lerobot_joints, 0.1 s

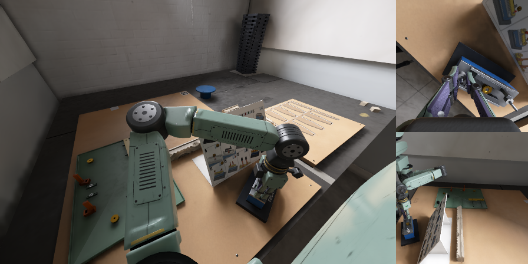R joints 9 108 83 125 72 86 -6, 330 -369 104, 0 0 -100, 78 -62 0, 15. Torso joints 607. Base. Camera 230 -45 577, 67 -41 -62, -52 -86 0
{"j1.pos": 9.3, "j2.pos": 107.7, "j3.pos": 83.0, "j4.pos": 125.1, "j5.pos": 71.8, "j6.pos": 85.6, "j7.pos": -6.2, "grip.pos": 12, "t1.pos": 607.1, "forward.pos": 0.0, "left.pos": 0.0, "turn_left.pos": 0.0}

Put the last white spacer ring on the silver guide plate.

{"j1.pos": 9.3, "j2.pos": 107.5, "j3.pos": 83.4, "j4.pos": 125.3, "j5.pos": 72.2, "j6.pos": 85.3, "j7.pos": -6.3, "grip.pos": 6, "t1.pos": 607.1, "forward.pos": 0.0, "left.pos": 0.0, "turn_left.pos": 0.0}
